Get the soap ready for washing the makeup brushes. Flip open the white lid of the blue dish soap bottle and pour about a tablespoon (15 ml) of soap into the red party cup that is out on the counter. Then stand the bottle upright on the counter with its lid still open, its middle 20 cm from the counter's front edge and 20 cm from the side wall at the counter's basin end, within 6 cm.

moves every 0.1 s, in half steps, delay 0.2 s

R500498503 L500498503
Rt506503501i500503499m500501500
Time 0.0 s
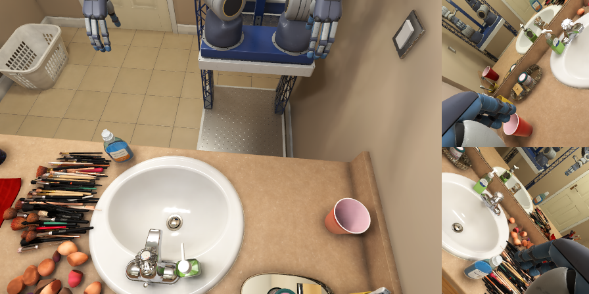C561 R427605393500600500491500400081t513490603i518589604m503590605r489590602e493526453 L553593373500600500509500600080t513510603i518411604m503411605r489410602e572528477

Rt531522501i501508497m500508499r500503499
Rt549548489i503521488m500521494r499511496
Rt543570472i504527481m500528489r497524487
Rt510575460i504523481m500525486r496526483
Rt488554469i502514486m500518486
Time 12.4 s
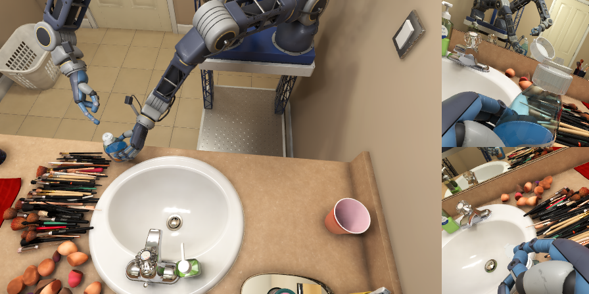C561 R417637362586546475454546424000t527565579i525592602m505533554r491532549e445556421 L414678346412533465463501593033t515484604i518438605m504438605r490439602e497604400

R470462577
R474468568
R481476553e499494514
R488482536e500498507
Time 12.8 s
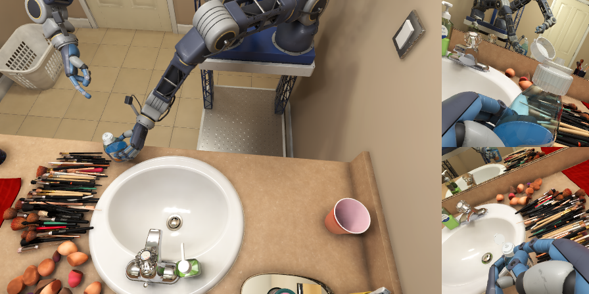C561 R410629379586546475454546424000t527565579i525592602m505533554r491532549e445552430 L414678346412533465463500593033t514484604i518438605m504438605r490439602e497604400

R495490516
Lt496458480
hold
hold
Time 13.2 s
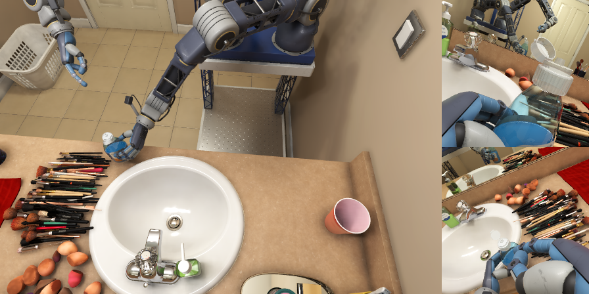C561 R407627385586546475454546424000t527565579i525592602m505533554r491532549e445551433 L414678346412533465463500593033t514484604i518438605m504438605r490439602e497604400

R502498501 L503486502t497460482i499523492m500512496
L507474500t496461484i499522493r501505500
R502498504 L517458498501496498500t498463485i499521494m501512497
L530446497502494497500t504464487i499518495
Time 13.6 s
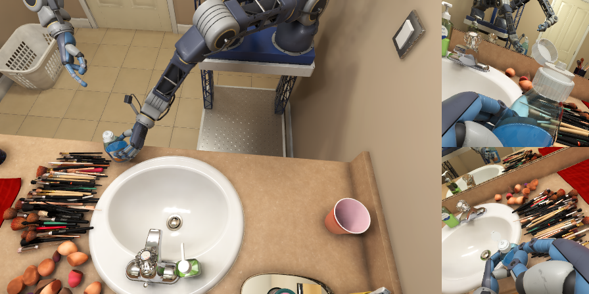C561 R407627385586545476454546424000t527565579i525592602m505533554r491532549e445551433 L414676346413534466463500593033t508485604i518440605m503438605r490436602e497603400

L551450495506490495500t508465488i499516495r500508498
L570464493510486490500t510465488m500512496
L584474490511484488500t511465488
L590480490511482488500t511465488
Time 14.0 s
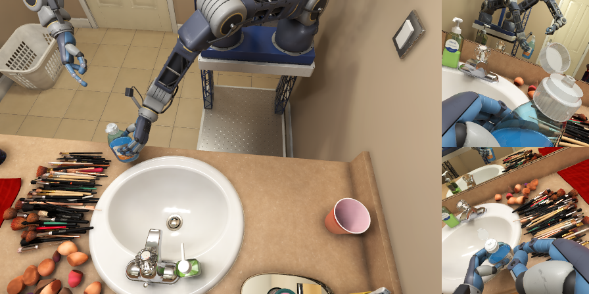C561 R407627385586545476454546424000t527565579i525592602m505533554r491532549e445551433 L422668344416539462458498591033t503485603i518441605m504438606r491434603e501591399

L594484488511480488500t510465488r500507499
L596486489514480488500
L600486487514480488500
L602486486514480488500
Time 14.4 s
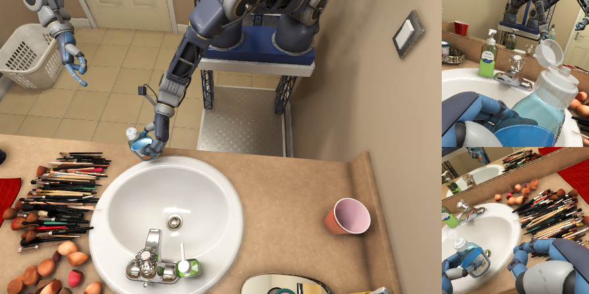C561 R407627385586545476454546424000t527565579i525592602m505533554r491532549e445551433 L444664341427551454444494583033t509485604i518440605m504438605r490437602e511575397

L604488485514478488500t507465488
L604490485514478485500
L602490486514480485500
L602488486514480488500
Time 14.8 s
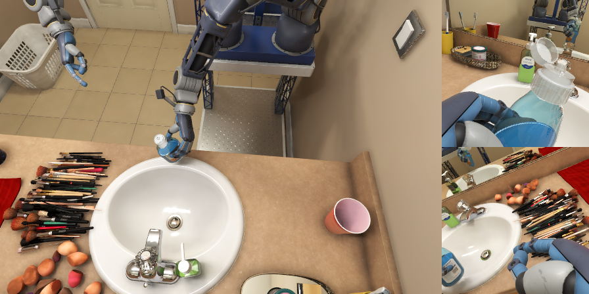C561 R407627385586545476454546424000t527565579i525592602m505533554r491532549e445551433 L464663337438561450433492574033t511485604i518440605m504438605r490437602e517568396

L601488485514480488500
L600488487514480488500
L597490487514480488500
L597490487512480487500
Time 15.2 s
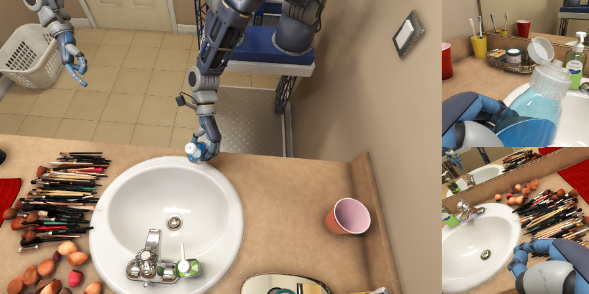C561 R407627385586545476454546424000t527565579i525592602m505533554r491532549e445551433 L486661333452571449422492562033t513485604i518439605m504438605r490438602e526560396

L595490486512480487500
L595488486512480487500
L594490488514480488500
L591490488513482490500
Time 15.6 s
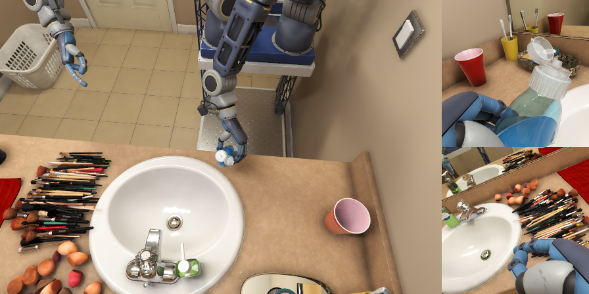C561 R407627385586545476454546424000t527565579i525592602m505533554r491532549e445551433 L507659329467580450413495549033t513485604i518439605m504438605r490438602e534555396

L591490485513482490500
L590490487512482487500
L590490487512482487500
L588490488511482488500
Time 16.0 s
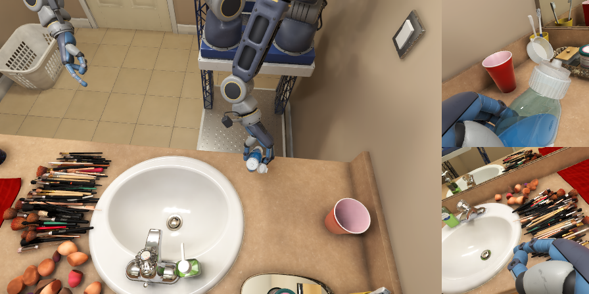C561 R407627385586545476454546424000t527565579i525592602m505533554r491532549e445551433 L527658326481587454407499536033t513485604i518439605m504438605r490438602e541552394

L588490486511482488500
L587490487513482490500
L587492487513482490500
L587492487511482488500
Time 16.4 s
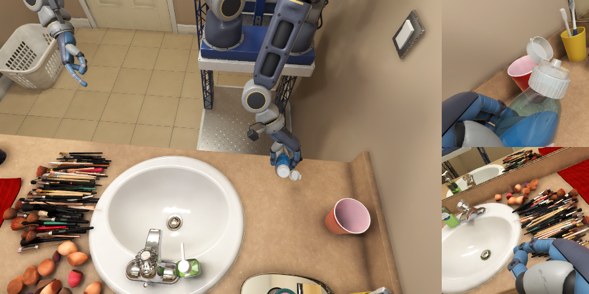C561 R407627385586545476454546424000t527565579i525592602m505533554r491532549e445551433 L549657322497592462403506522033t514485604i518439605m504439605r490438602e550552391

L587492487511482488500
L587490487511482488500m500510497r499505499
L587490487511484488500
L587492487512484491500
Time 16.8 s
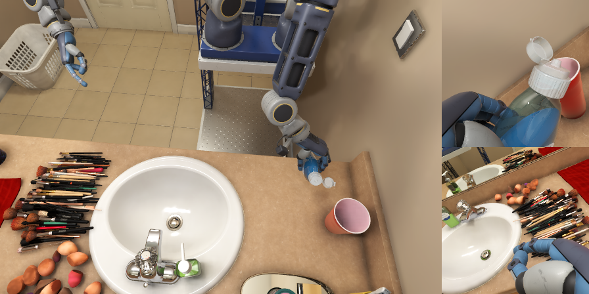C561 R407627385586545476454546424000t527565579i525592602m505533554r491532549e445551433 L566656319508595469401512511033t514485604i518439605m504439605r490438602e554553389

L585492486512482491500
L578492488510484490500
L562492491507488490500
L542494494505492494500
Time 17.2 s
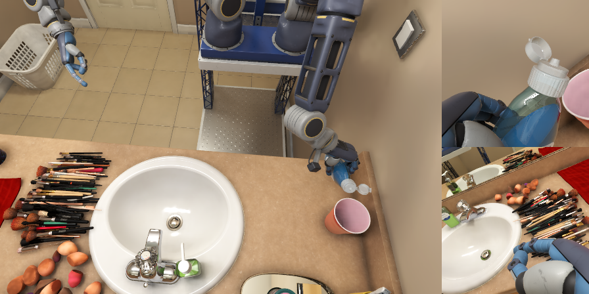C561 R407627385586546476454546424000t527565579i525592602m505533554r491532549e445551433 L584655316519596479402519500033t514485604i518439605m504439605r489439602e561557384

L522496497502496497500
L507496500
L500496503500500500500
hold
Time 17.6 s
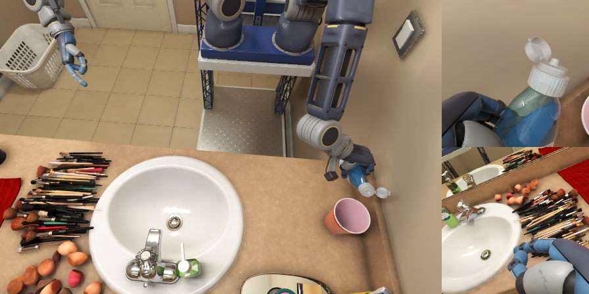C561 R407627385586546476454546424000t527565579i525592602m505533554r491532549e445551433 L592654314523596483403523495033t514485604i518439605m504439605r489439602e564559382

hold
hold
L499498502
hold
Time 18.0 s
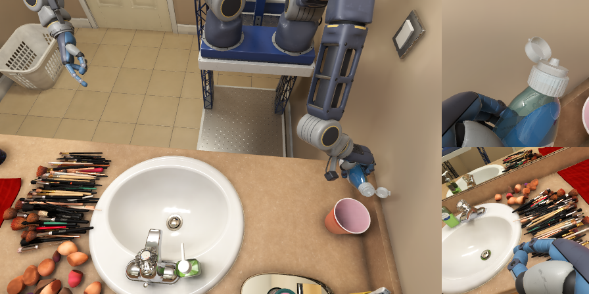C561 R407627385586546476454546424000t527565579i525592602m505533554r491532549e445551433 L592654314523596483403523495033t514485604i518439605m504439605r489439602e564559382

L499498502
hold
Lt501465487r501505499
hold
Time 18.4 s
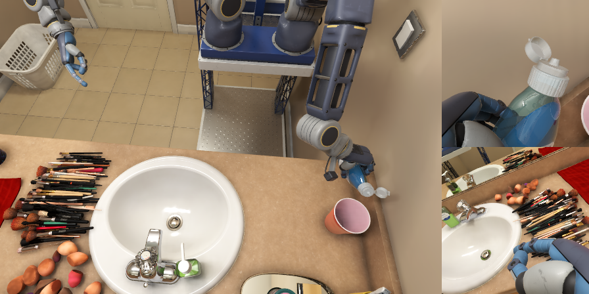C561 R407627385586546476454546424000t527565579i525592602m505533554r491532549e445551433 L592654314523596483403523495033t514485604i518439605m504439605r489439602e564559382

L500500503506500499500
L499506504514498498500
L501508506524498495500
L501508506532500494500
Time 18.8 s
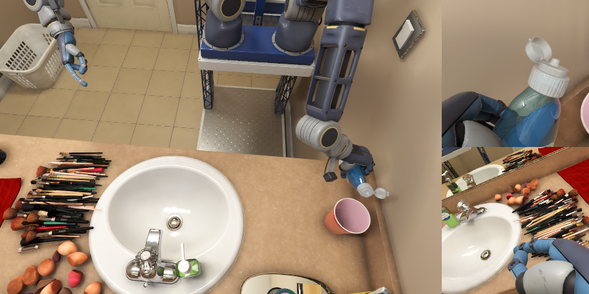C561 R407627385586546476454546424000t527565579i525592602m505533554r491532549e445551433 L592654314524596486403524496033t514485604i518439605m504439605r490439602e564560381

L501508506538498493500
L500508503538498493500
L500502503539498494500
L500494500538500496500
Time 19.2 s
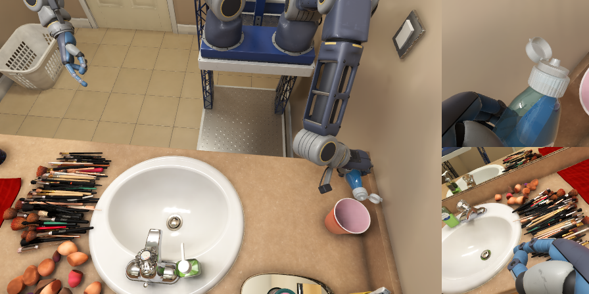C561 R407627385586546476454546424000t527565579i525592602m505533554r491532549e445551433 L592657316529595510404529501033t514485604i518439605m504439605r490439602e564566377

L501488498537500497500
L502486497537500497500
L501486496531500498500
L500488497521500498500
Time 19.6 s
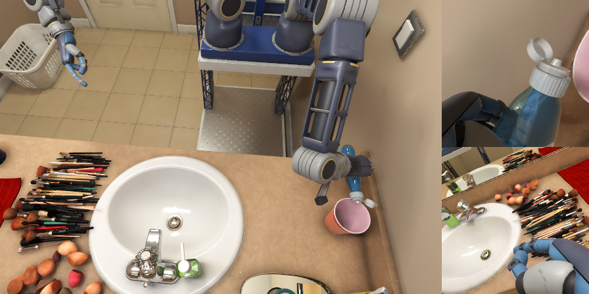C561 R407627385586546476454546424000t527565579i525592602m505533554r491532549e445551433 L592655316532586539405531510033t514485604i518439605m504439605r490439602e563578370

L500492500511500498500
hold
L502496501
L502496501502500501500
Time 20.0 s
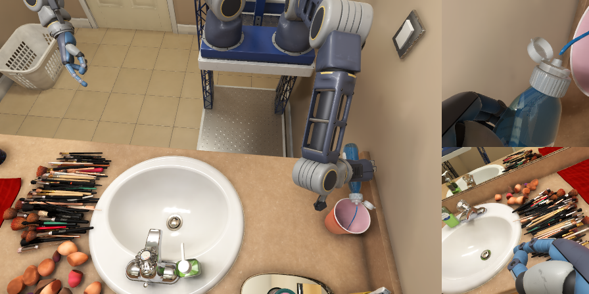C561 R407627385586546476454546424000t527565579i525592602m505533554r491532549e445551433 L592654316533581548406531513033t514485604i518439605m504439605r490439602e563581369

L502496501503500500500
hold
hold
hold
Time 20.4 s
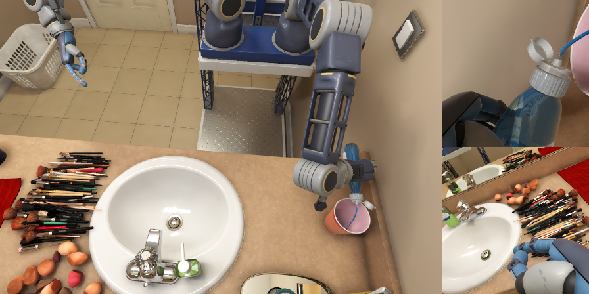C561 R407627385586546476454546424000t527565579i525592602m505533554r491532549e445551433 L592654316533580549406531514033t514485604i518439605m504439605r490439602e563582369

L500496500502500501500t500465487r501505499
hold
hold
L500498503501500498500
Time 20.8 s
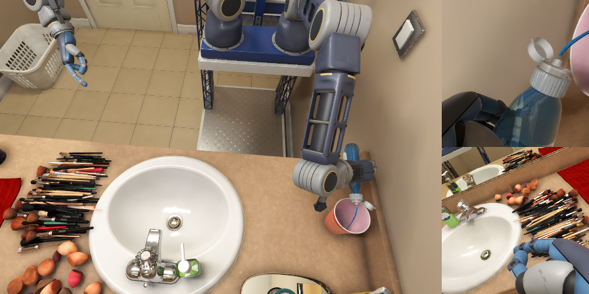C561 R407627385586546476454546424000t527565579i525592602m505533554r491532549e445551433 L592653316533580550406530514033t514485604i518439605m504439605r490439602e563582368

L502496501503500500500
L502496501
hold
hold
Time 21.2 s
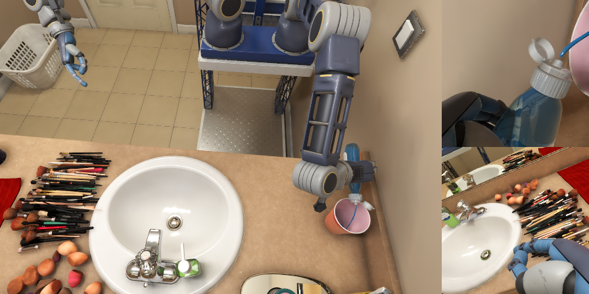C561 R407627385586546476454546424000t527565579i525592602m505533554r491532549e445551433 L592653316533579551406530515033t513485604i518439605m504439605r490439602e563583368

L500498503497500500500
L501502506490500500500
L500506507479500502500
L501510508469500502500
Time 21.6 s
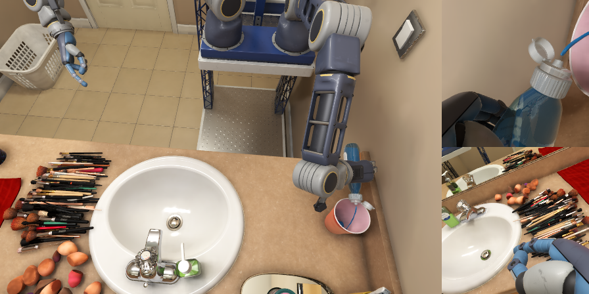C561 R407627385586546476454546424000t527565579i525592602m505533554r491532549e445551433 L592654316533580550406530514033t513485604i518439605m504439605r490439602e563583368

L501510508465500504500
L502508507465500504500
L501506506463500503500
L499504504463500503500
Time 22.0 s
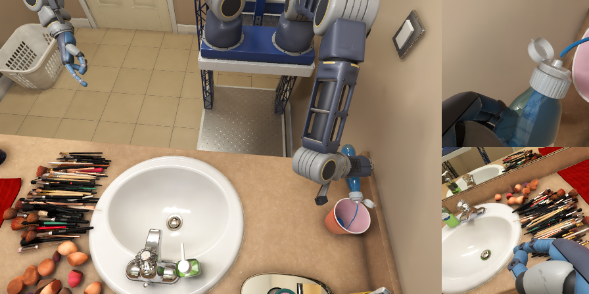C561 R407627385586545476454546424000t527565579i525592602m505533554r491532549e445551433 L592657317531590530405531507033t513485604i518439605m504439605r490439602e564575371

L500502503463500503500
L502502501463500503500
L502500501473500503500
hold
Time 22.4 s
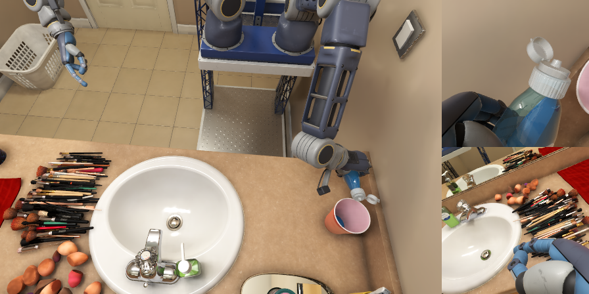C561 R407627385586545476454546424000t527565579i525592602m505533554r491532549e445551433 L592658316529596505404529499033t513485604i518439605m504439605r490439602e564568376

L499498502497500500500
hold
hold
hold
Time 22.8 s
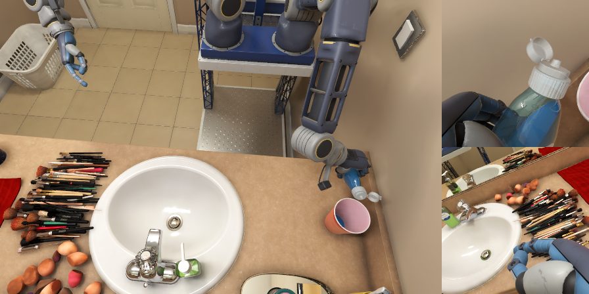C561 R407627385586546476454546424000t527565579i525592602m505533554r491532549e445551433 L592659316528596496404528496033t513485604i518439605m504439605r490439602e563565377

hold
hold
hold
hold
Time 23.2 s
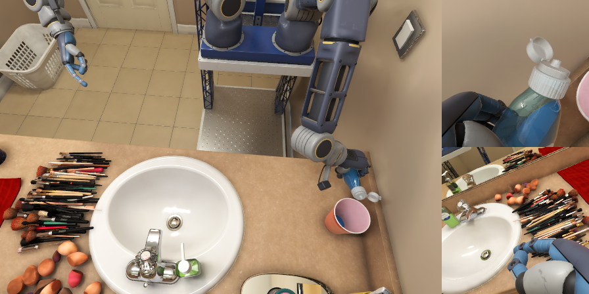C561 R407627385586546476454546424000t527565579i525592602m505533554r491532549e445551433 L592659316528596496404528496033t513485604i518439605m504439605r490439602e563565377

hold
hold
hold
Lt502465488m500509498
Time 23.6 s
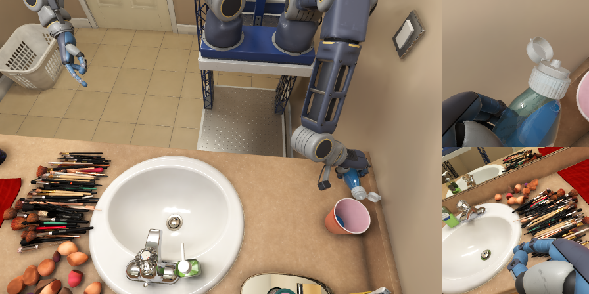C561 R407627385586546476454546424000t527565579i525592602m505533554r491532549e445551433 L592659316528596496404528496033t513485604i518439605m504439605r490439602e563565377

hold
hold
hold
hold
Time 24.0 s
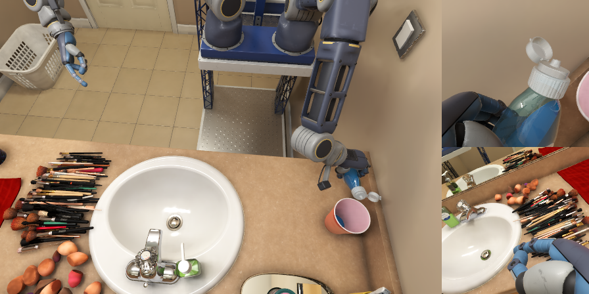C561 R407627385586546476454546424000t527565579i525592602m505533554r491532549e445551433 L592659316528596496404528496033t513485604i518439605m504438605r490439602e563565377

L492496504487496498500
L482494507472492497500
L477494510466490495500
L477496510466488495500
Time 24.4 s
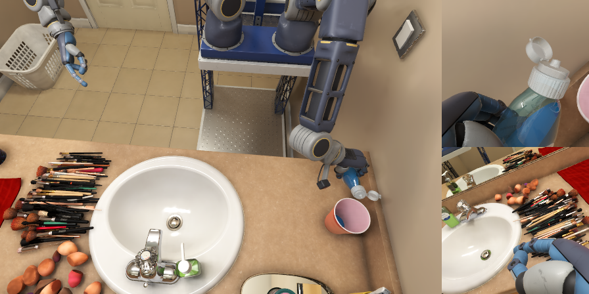C561 R407627385586546476454546424000t527565579i525592602m505533554r491532549e445551433 L590659316529595490404528493033t513485604i518439605m504438605r490439602e562565378

L474496511468488496500
L476496509468490496500
L476496509467490498500
L476496509465490497500
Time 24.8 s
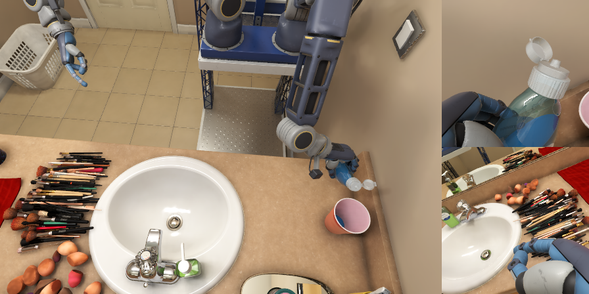C561 R407627385586546476454546424000t527565579i525592602m505533554r491532549e445551433 L585658317533589470406527478033t513485604i518439605m503438605r490439602e556563380

L476496509466488495500
L475498506468490496500
L475500504468490496500
L477500500466488495500t503465487m500510497r500505499
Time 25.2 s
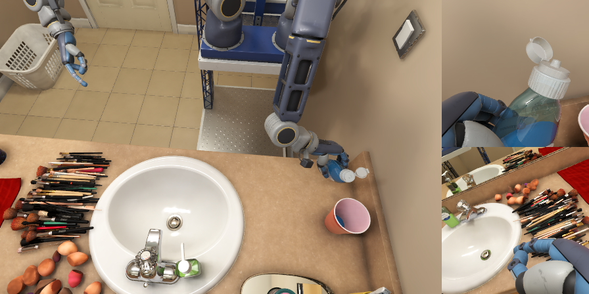C561 R407627385586546476454546424000t527565579i525592602m505533554r491532549e445551433 L580657318538578451409522464033t513485604i518439605m503438605r490439602e550563381

L475502494465488497500
L472506487467490498500
L474510475468490496500
L474516461468490496500
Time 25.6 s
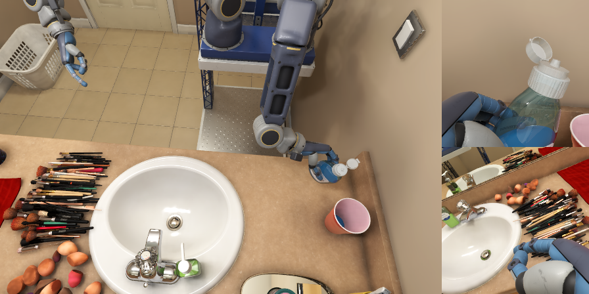C561 R407627385586546476454546424000t527565579i525592602m505533554r491532549e445551433 L574658316545563436413513452033t513485604i518439605m503439605r490439602e543567381

L473524443470492497500
L476534432472492497500
L482542444480494497500
L489550464488496499500
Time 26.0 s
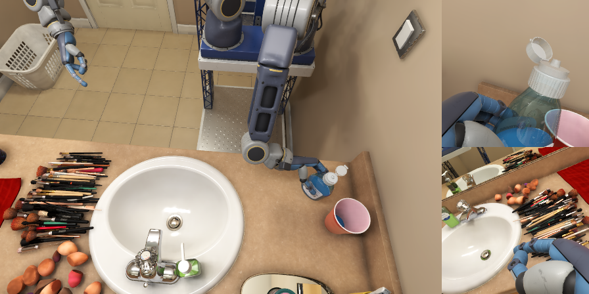C561 R407627385586546476454546424000t527565579i525592602m505533554r491532549e445551433 L568662306551546427417503444033t513485604i518439605m503439605r490439602e537579377

L495550484
L499548494497500500500
L502538501
L502526504500502500500
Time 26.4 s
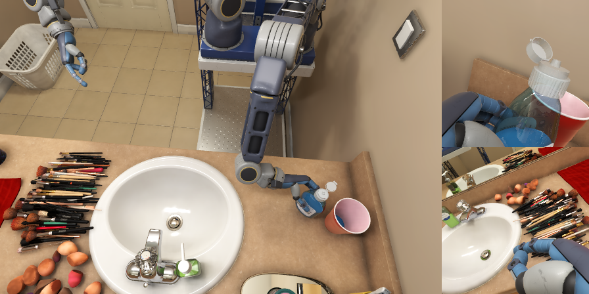C561 R407627385586546476454546424000t527565579i525592602m505533554r491532549e445551433 L566673299553540425419499442033t513485604i518439605m503439605r490439602e534595371

L500510503
hold
hold
L502502501t501473492i499514496m501507498r500504499
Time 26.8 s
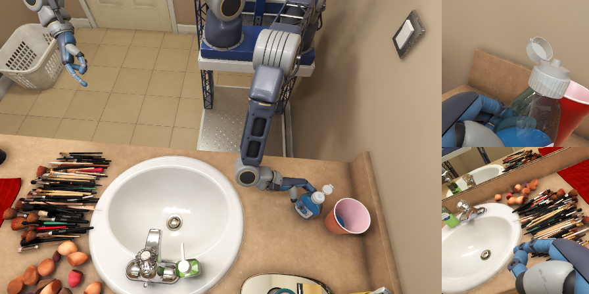C561 R407627385586546476454546424000t527565579i525592602m505533554r491532549e445551433 L566677299553540425418499442033t513485604i518439605m503439605r490439602e534600371

Lt500490498i499505499m500503499r500501500
Lt500501500i500499500m500499500r500499500
Lt500503500i500497500m499497500r500497500
Lt500504500i500495500m500495500r500495500
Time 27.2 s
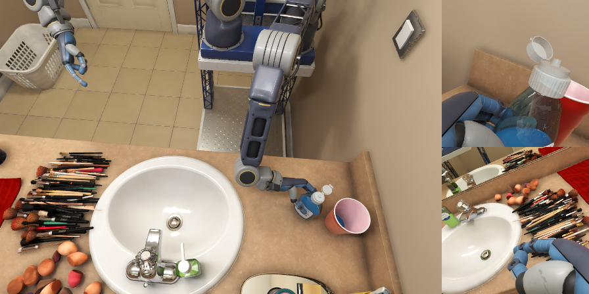C561 R407627385586545476454546424000t527565579i525592602m505533554r491532549e445551433 L566678299553540425418499442036t514486604i518438605m503438605r490438602e534601371

Lt499515499i500483500m500483500r500485500
Lt499515499i500485500m500485500r500485500
Lt499510500m500490500
Lt499502500
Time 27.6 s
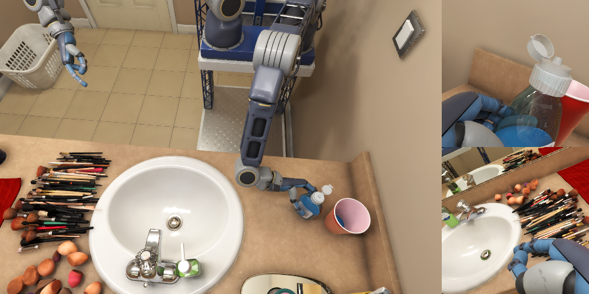C561 R407627385586545476454546424000t527565579i525592602m505533554r491532549e445551433 L566678299553540425418499442062t513498604i518424606m503424606r490425603e534601370

Li499500500
hold
hold
L500498503
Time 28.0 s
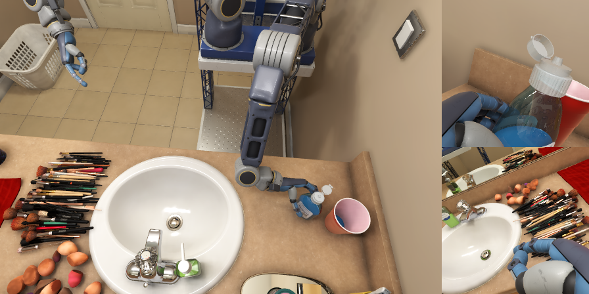C561 R407627385586545476454546424000t527565579i525592602m505533554r491532549e445551433 L566678299553540425418499442067t512501604i518421605m503421605r490421602e534601370

hold
L498496506
L491488516
L481480528
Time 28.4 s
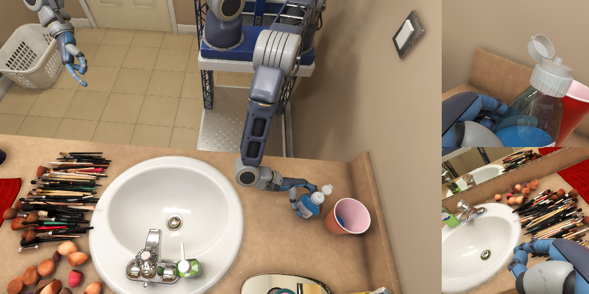C561 R407627385586545476454546424000t527565579i525592602m505533554r491532549e445551433 L566678299553540425418499442066t512500604i517422605m503421605r490421602e534601370

L474474538
L469470542e473462523
L461458539
L455444534
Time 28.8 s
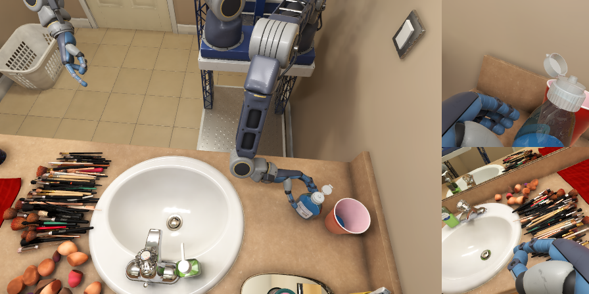C561 R407627385586545476454546424000t527565579i525592602m505533554r491532549e445551433 L561674305552540425418499443066t512500604i517422605m503421605r490421602e531595373

L449432529
L443424523
L444424518
L448428516
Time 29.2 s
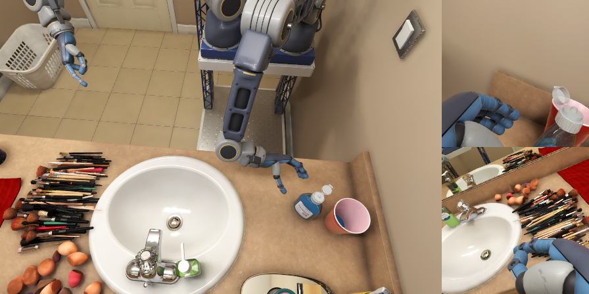C561 R407627385586545476454546424000t527565579i525592602m505533554r491532549e445551433 L551661312552540425418499443066t512500604i517422605m503421605r490421602e526585379

L460442513
L474460508
L489480504
hold
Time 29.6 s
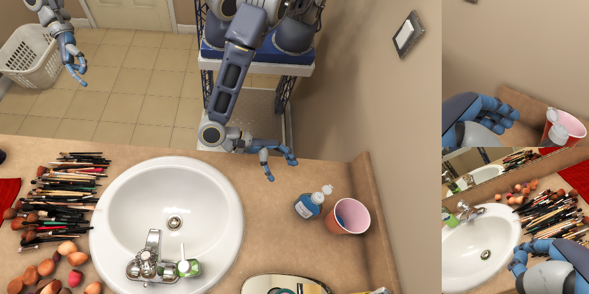C561 R407627385586545476454546424000t527565579i525592602m505533554r491532549e445551433 L541648315552540425418499442066t512500604i517422605m503421605r490421602e524576385

hold
hold
hold
hold
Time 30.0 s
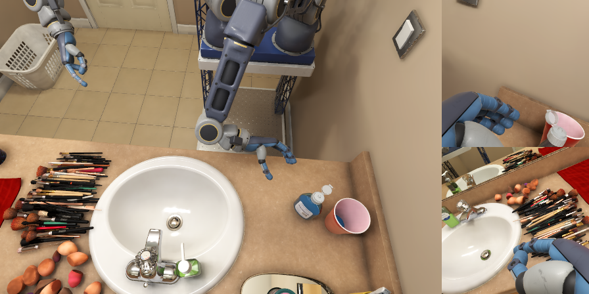C561 R407627385586545476454546424000t527565579i525592602m505533554r491532549e445551433 L540647315553540425418499442066t512500604i517422605m503421605r490421602e524575386

hold
hold
hold
hold
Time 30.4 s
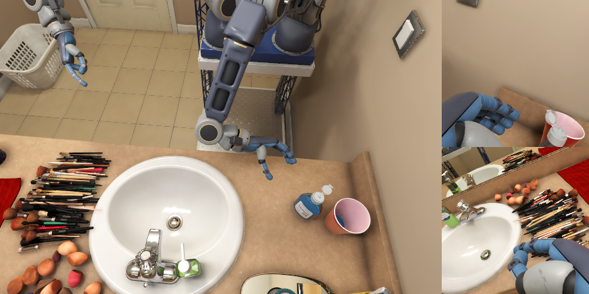C561 R407627385586545476454546424000t527565579i525592602m505533554r491532549e445551433 L540647315553540425418499442066t512500604i517422605m503421605r490421602e524575386

hold
hold
hold
hold
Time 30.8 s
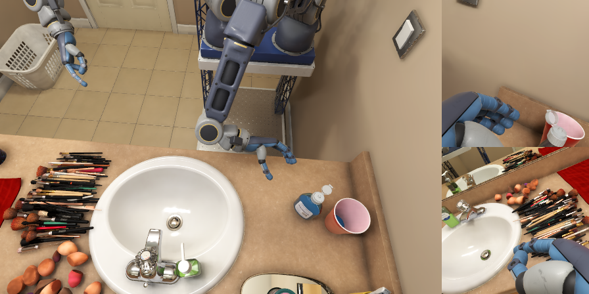C561 R407627385586545476454546424000t527565579i525592602m505533554r491532549e445551433 L540647315553540425418499442066t512500604i517422605m503421605r490421602e524575386

hold
hold
hold
hold
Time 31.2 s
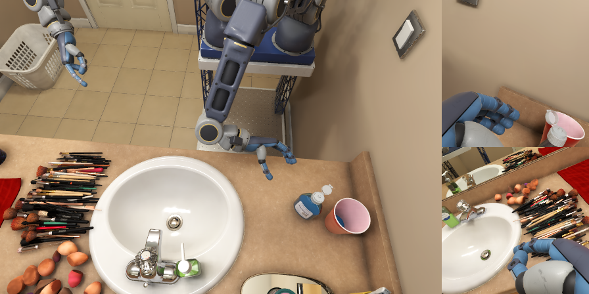C561 R407627385586545476454546424000t527565579i525592602m505533554r491532549e445551433 L540647315553540425418499442066t512500604i517422605m503421605r490421602e524575386

hold
hold
hold
hold
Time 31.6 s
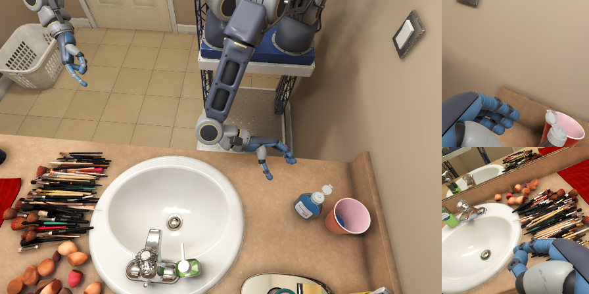C561 R407627385586545476454546424000t527565579i525592602m505533554r491532549e445551433 L540647315553540425418499442066t512500604i517422605m503421605r490421602e524575386

done
